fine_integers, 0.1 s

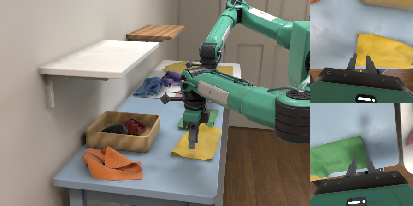R 471 -146 851, 2 13 -99, -16 -98 -13, 29. L 473 327 853, 0 -9 -100, -11 -99 9, 29. Base. Camera 376 1408 1328, 19 -93 -31, -98 -21 1
47118,-14631,85072,-30049,2373,-142,2921,47346,32696,85291,30490,-1622,86,2890,0,0,0

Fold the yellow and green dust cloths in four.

47283,-14590,84741,-30163,1836,-111,2921,47355,33494,84582,30360,-701,-39,2890,1,-2,3
